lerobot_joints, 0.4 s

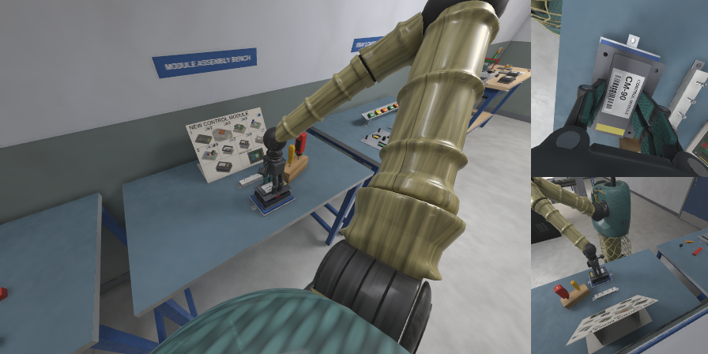R joints 164 49 -12 128 -71 -43 -49, 510 -474 947, 1 1 -100, 98 -18 1, 53. Torso joints 659. Base. Head -43 42. Camera 112 -58 1515, 54 -51 -67, -68 -73 0
{"j1.pos": 163.9, "j2.pos": 49.4, "j3.pos": -12.2, "j4.pos": 127.9, "j5.pos": -70.7, "j6.pos": -43.3, "j7.pos": -48.5, "grip.pos": 48, "t1.pos": 659.4, "forward.pos": 0.0, "left.pos": 0.0, "turn_left.pos": 0.0, "pan.pos": -43.1, "tilt.pos": 42.1}

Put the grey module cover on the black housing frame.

{"j1.pos": 162.5, "j2.pos": 49.3, "j3.pos": -12.2, "j4.pos": 127.8, "j5.pos": -71.6, "j6.pos": -42.2, "j7.pos": -47.8, "grip.pos": 40, "t1.pos": 659.5, "forward.pos": 0.0, "left.pos": 0.1, "turn_left.pos": 0.0, "pan.pos": -42.9, "tilt.pos": 42.0}
